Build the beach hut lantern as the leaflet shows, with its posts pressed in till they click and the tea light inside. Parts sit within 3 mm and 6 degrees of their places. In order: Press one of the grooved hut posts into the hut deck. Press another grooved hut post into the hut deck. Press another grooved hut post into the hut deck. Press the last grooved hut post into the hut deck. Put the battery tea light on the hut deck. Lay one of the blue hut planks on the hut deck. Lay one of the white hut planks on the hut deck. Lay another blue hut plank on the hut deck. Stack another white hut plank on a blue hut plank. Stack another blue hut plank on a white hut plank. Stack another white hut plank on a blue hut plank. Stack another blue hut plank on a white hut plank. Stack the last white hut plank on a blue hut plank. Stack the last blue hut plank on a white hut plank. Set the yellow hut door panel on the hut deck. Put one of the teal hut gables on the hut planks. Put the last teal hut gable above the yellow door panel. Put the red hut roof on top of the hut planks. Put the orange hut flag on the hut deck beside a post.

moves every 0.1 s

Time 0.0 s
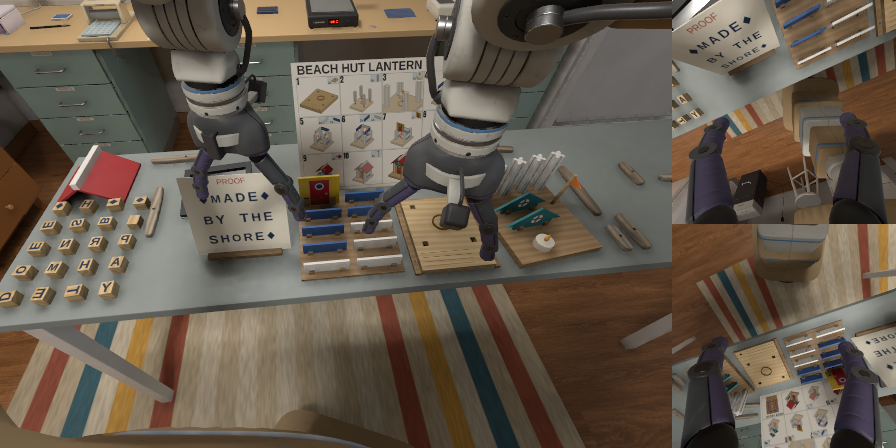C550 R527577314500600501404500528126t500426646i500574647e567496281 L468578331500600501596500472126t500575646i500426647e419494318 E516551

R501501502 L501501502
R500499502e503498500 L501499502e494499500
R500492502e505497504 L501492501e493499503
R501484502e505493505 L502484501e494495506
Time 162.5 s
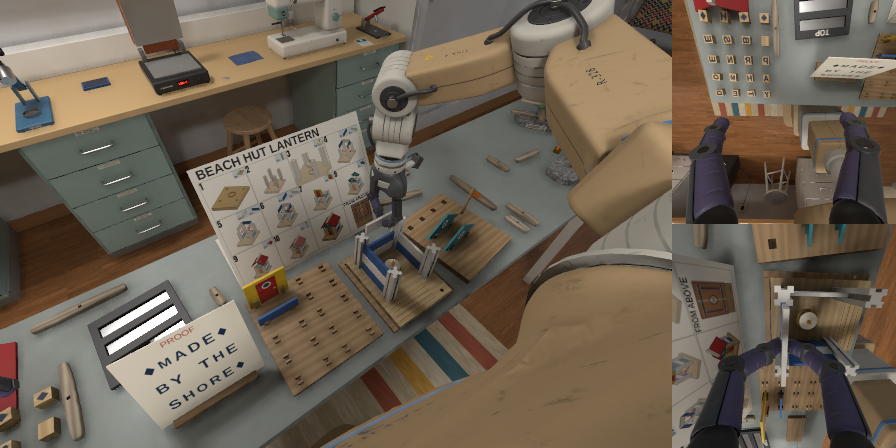C548 R524628374502600498555497416000t500491645i500508646e561532349 L403579263500600500579500561126t500575646i500426647e381503216 E462548

hold
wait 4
R500501499499499500500
R500501500
R501502500499500500500
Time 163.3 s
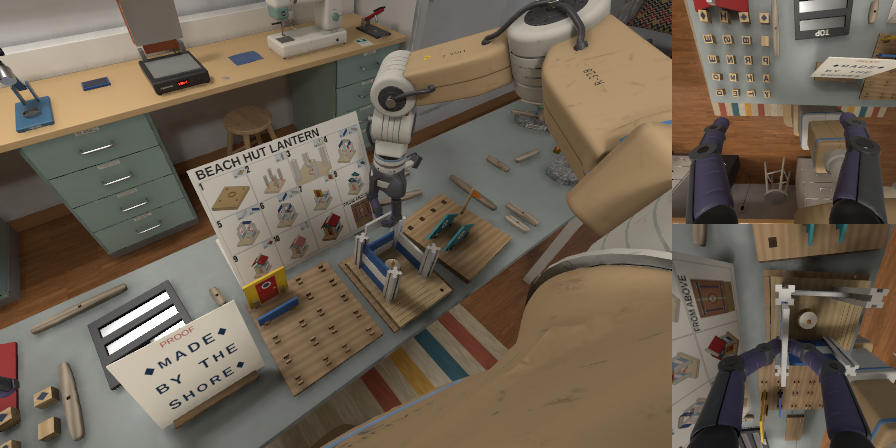C548 R524629374502600497555496417000t500491645i500508646e561532349 L403579263500600500579500561126t500575646i500426647e381503216 E462548

R501503499
R500504499
R500505499
R500505499
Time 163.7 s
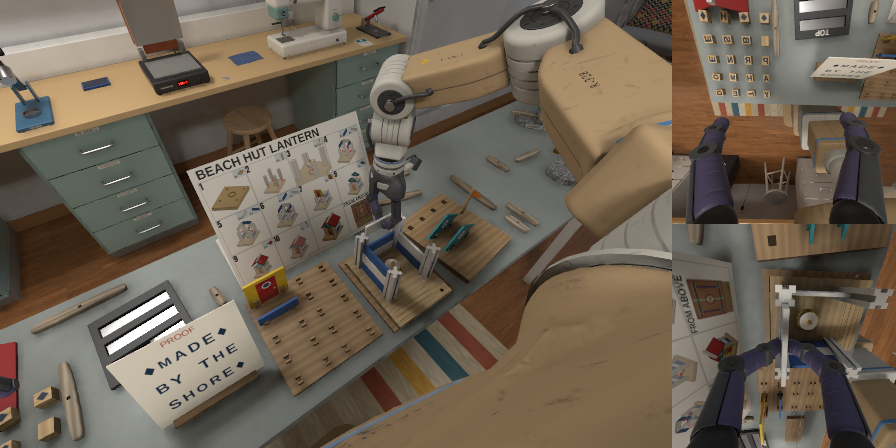C548 R524630374502600496555495417000t500491645i500508646e560533349 L403579263500600500579500561126t500575646i500426647e381503216 E462548

R501505499
R501504498
hold
R500501499
hold
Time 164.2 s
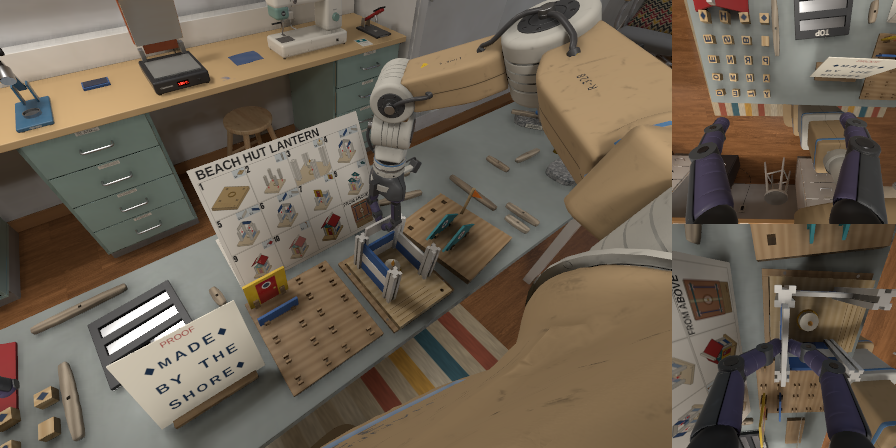C548 R524632374502600496555495417000t500491645i500508646e560533349 L403579263500600500579500561126t500575646i500426647e381503216 E462548

hold
R500508499
R500517499
R500520499
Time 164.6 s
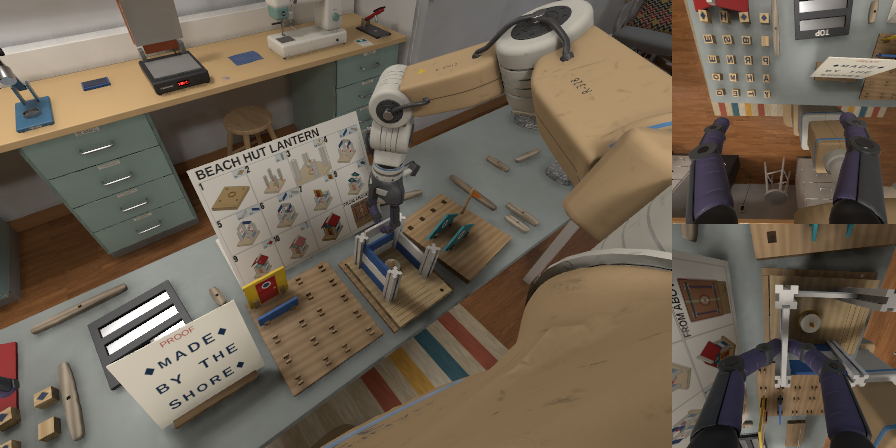C548 R524635374503600496555495417000t500491645i500508646e559536349 L403579263500600500579500561126t500575646i500426647e381503216 E462548

R501518499
R501513499
R500508498t500512494i500482491
Rt500504498i500494497
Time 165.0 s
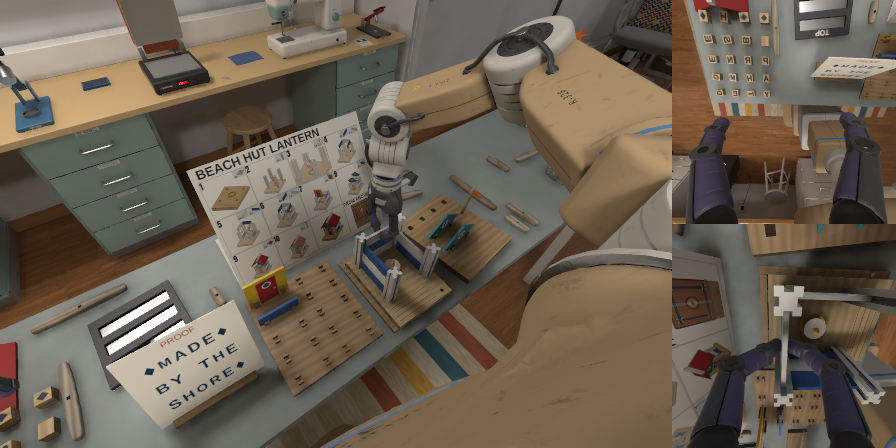C548 R524641374502600496555495417000t500491645i500508646e557539349 L403579263500600500579500561126t500575646i500426647e381503216 E462548

R501501499t500499500i500501500
Rt500497500i500503500
Rt500495500i500504500
hold
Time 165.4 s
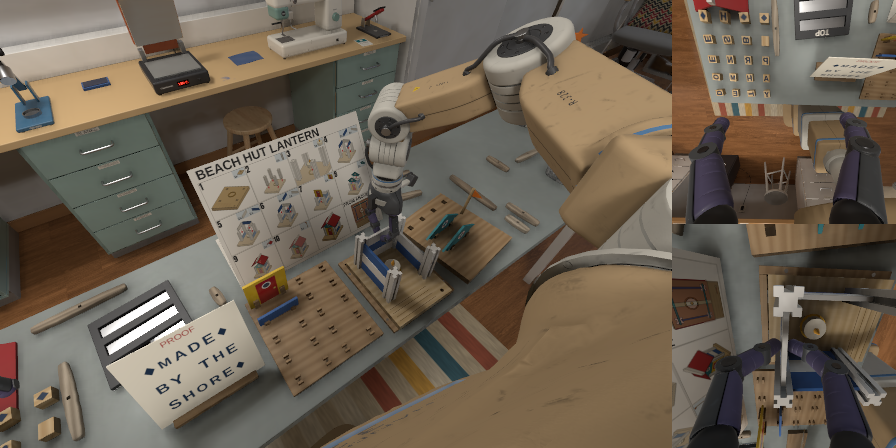C548 R524641374502600496555495417007t500488645i500511646e557539349 L403579263500600500579500561126t500575646i500426647e381503216 E462548

Ri500503500
Rt500498500i500503500
hold
hold
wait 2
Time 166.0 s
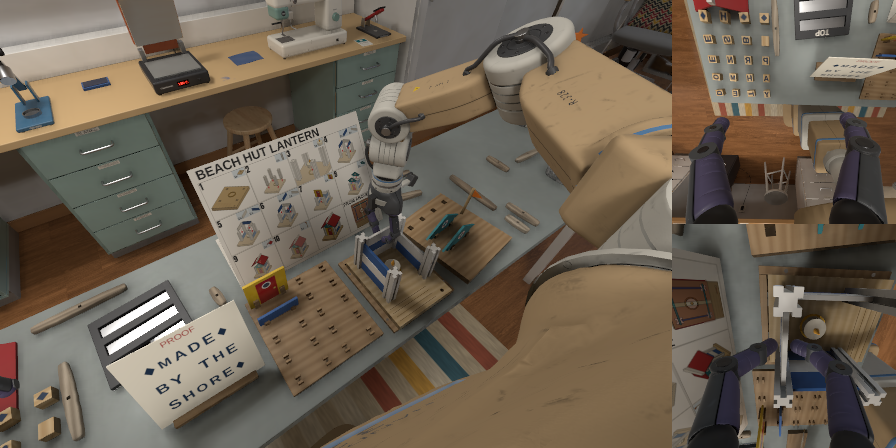C548 R524641374502600496555495417014t500484645i500515646e557539349 L403579263500600500579500561126t500575646i500426647e381503216 E462548

R499484498
R496467496
R486462488501500501500
R474466479502500502500
